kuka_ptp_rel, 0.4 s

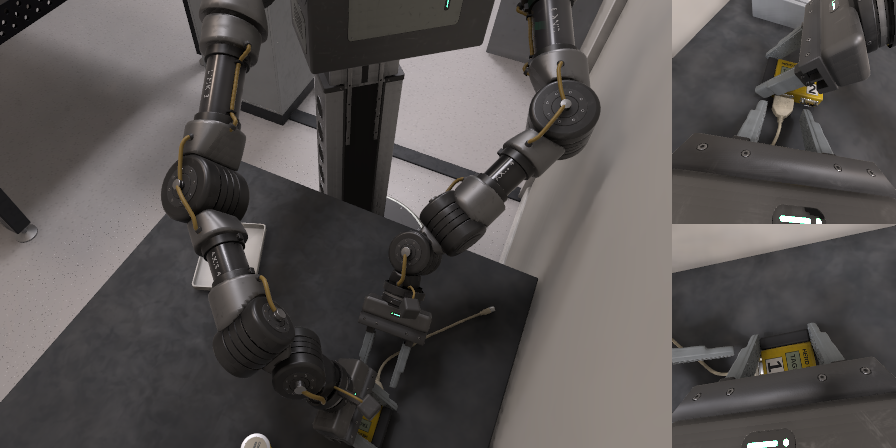R joints 59 25 -50 48 -58 -7 -143, 720 -216 876, 38 52 -76, 80 -60 0, 65. L joints 71 -11 -111 61 -14 -34 -73, 640 -195 887, 65 -48 -59, -59 -80 0, 47. Torso joints 798. Base. Camera 874 -334 1687, -56 15 -82, 27 96 0

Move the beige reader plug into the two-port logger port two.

R: PTP_REL {A1 0.19, A2 -0.13, A3 -0.18, A4 -0.28, A5 -0.06, A6 -0.05, A7 -0.05}
R: GRIP(54.6)
L: PTP_REL {A1 -0.01, A2 -0.03, A3 0.00, A4 -0.06, A5 -0.01, A6 0.04, A7 -0.01}
